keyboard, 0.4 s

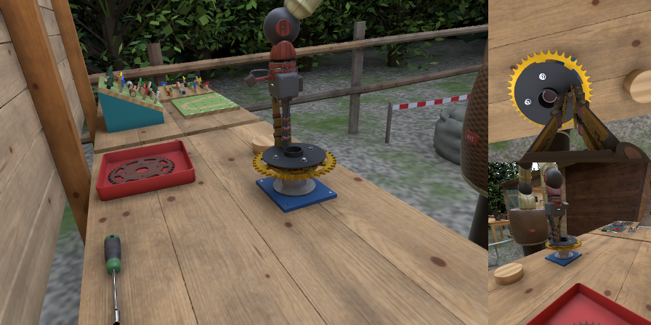R 82 308 799, 0 100 1, -21 -1 98, 7. Base. Camera 435, -3 41 91, 100 8 0

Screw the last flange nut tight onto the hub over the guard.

> z11
